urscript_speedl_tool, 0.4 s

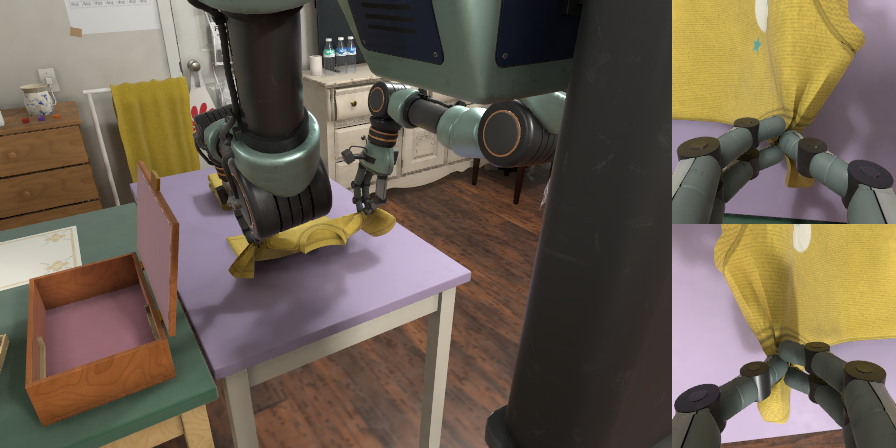R 52 448 938, -21 98 -2, -46 -8 88, 0, tips 0 -6 143, 12 4 144, -12 7 145. L -169 451 821, 14 98 16, 46 8 -88, 0, tips 0 5 143, 12 -7 145, -12 -7 145. Base. Camera 563, -1 46 89, 100 3 0

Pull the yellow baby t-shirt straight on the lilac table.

speedl(in_tool([0.013, -0.015, -0.085, -0.16, 0.09, -0.02]), a=5) # right
rq_move(255) # right
set_thumb([0.000, 0.000, 0.000]) # right
set_index([0.000, 0.000, 0.000]) # right
set_middle([0.000, 0.000, 0.000]) # right
speedl(in_tool([0.019, 0.013, -0.085, 0.16, 0.14, 0.04]), a=5) # left
rq_move(255) # left
set_thumb([0.000, 0.000, 0.000]) # left
set_index([0.000, 0.000, 0.000]) # left
set_middle([0.000, 0.000, 0.000]) # left
set_base([0.000, 0.000, 0.000])
